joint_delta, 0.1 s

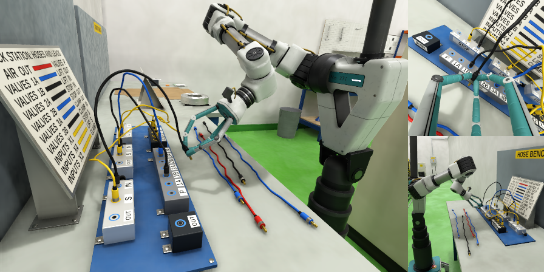R joints 125 29 -115 133 -131 73 17, 550 -26 103, 76 12 -63, 16 -99 0, 6, tips 0 -16 199, 5 4 197, -4 3 197. Torso joints 275. Base. Camera 682 523 354, -29 -89 -35, -96 29 6

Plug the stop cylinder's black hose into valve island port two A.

R466513459472367478514518t500533486i489478491m510477491 B500500500
